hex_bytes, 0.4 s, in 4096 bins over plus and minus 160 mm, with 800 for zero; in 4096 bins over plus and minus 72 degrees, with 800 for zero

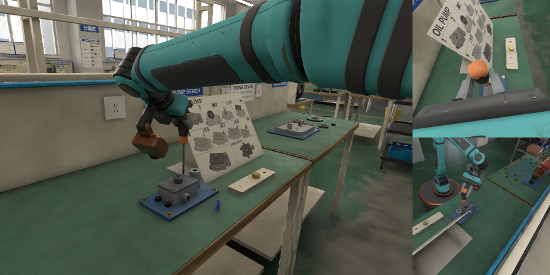R -60 167 697, 35 63 69, 89 -1 -45, 33. Camera 390, 1 28 96, 100 -4 0

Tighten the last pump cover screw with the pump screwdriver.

8087F67F97238028ACDC8
